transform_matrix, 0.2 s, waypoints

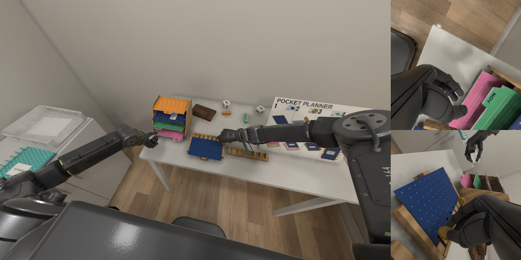R 552 -51 872, 36 12 -93, -4 99 11, 0, tips 13 34 104, 20 47 105, 5 47 105, -8 33 49, -17 34 45. L 495 309 900, 88 -32 -35, 33 -13 93, 14, tips 13 -26 104, 20 -53 105, 5 -53 105, -9 -34 55, -18 -33 50. Base. Camera 129 17 1467, 61 13 -78, 20 -98 0
right matrix: -0.931 -0.043 0.361 0.552 -0.001 0.993 0.116 -0.051 -0.364 0.108 -0.925 0.872; gripper: 0.000; thumb: 0.013 0.034 0.104; index: 0.020 0.047 0.105; middle: 0.005 0.047 0.105; ring: -0.008 0.033 0.049; little: -0.017 0.034 0.045
left matrix: 0.346 0.332 0.877 0.495 0.938 -0.125 -0.323 0.309 0.003 0.935 -0.355 0.900; gripper: 0.014; thumb: 0.013 -0.026 0.104; index: 0.020 -0.053 0.105; middle: 0.005 -0.053 0.105; ring: -0.009 -0.034 0.055; little: -0.018 -0.033 0.050
base: 0.000 0.000 0.000

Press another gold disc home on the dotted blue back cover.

right matrix: -0.932 -0.033 0.360 0.567 0.011 0.993 0.121 0.023 -0.362 0.117 -0.925 0.869; thumb: 0.015 0.050 0.097; index: 0.018 0.040 0.102; middle: 0.005 0.039 0.101; ring: -0.008 0.034 0.048; little: -0.017 0.034 0.043
left matrix: 0.347 0.332 0.877 0.495 0.938 -0.125 -0.324 0.309 0.003 0.935 -0.354 0.900; thumb: 0.013 -0.026 0.105; index: 0.020 -0.052 0.106
